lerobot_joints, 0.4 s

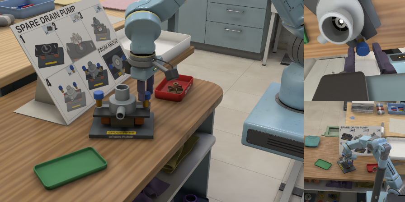R joints -52 34 -5 100 -11 54 28, 407 388 106, 1 0 -100, 5 -100 0, 37. Torso joints 506. Camera -48 1151 547, 43 -78 -46, -87 -49 1
{"j1.pos": -51.8, "j2.pos": 33.9, "j3.pos": -5.0, "j4.pos": 99.8, "j5.pos": -10.7, "j6.pos": 53.6, "j7.pos": 28.2, "grip.pos": 51, "t1.pos": 506.3}

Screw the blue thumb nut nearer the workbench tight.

{"j1.pos": -42.2, "j2.pos": 32.7, "j3.pos": 9.0, "j4.pos": 102.4, "j5.pos": -20.6, "j6.pos": 52.7, "j7.pos": -13.1, "grip.pos": 52, "t1.pos": 506.3}
